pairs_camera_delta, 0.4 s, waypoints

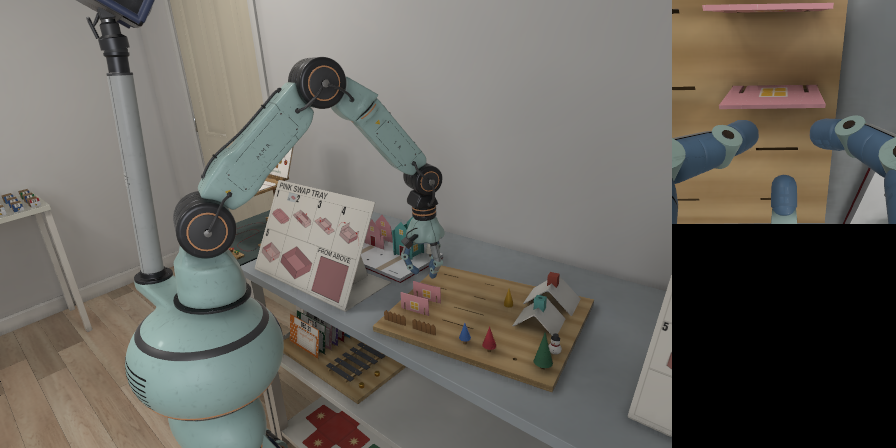R 238 117 1256, 12 92 39, -37 -32 87, 39, tips 0 -27 146, 24 14 146, -24 14 146. Base. Camera 701, -10 -92 -38

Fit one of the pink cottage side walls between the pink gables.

position x=-7 y=+21 z=-17 rotation rx=-0.3 ry=-0.2 rz=+0.1 grip=+1 thumb thumb_x=+0 thumb_y=+0 thumb_z=+0 index index_x=+0 index_y=+0 index_z=+0 middle middle_x=-1 middle_y=+1 middle_z=+0 | base forward=+0 left=+0 turn_left=+0.0
